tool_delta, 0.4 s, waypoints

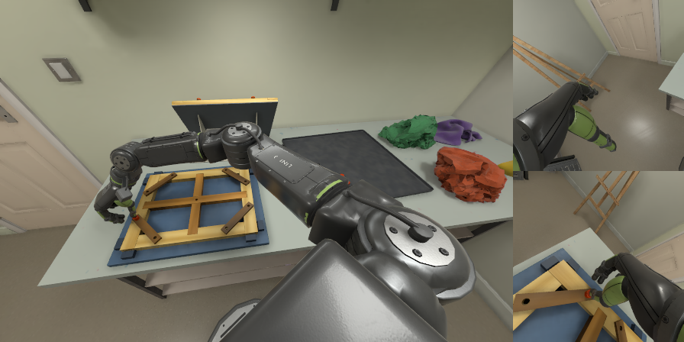R -407 480 279, 1 100 0, -92 1 -39, 16, tips 15 31 125, 24 62 125, 7 62 126, -10 40 66, -22 39 60. L -523 130 -141, 0 100 0, 96 0 -28, 96, tips 15 12 123, 21 -106 124, 4 -106 125, -13 -107 122, -28 -104 102. Base. Head -38 45. Camera 551, 0 71 71, 100 0 0

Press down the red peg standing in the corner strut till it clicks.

R502485487499500500504t499497500i500502500m500502500r500500500l500500499 L500500500 B500500500
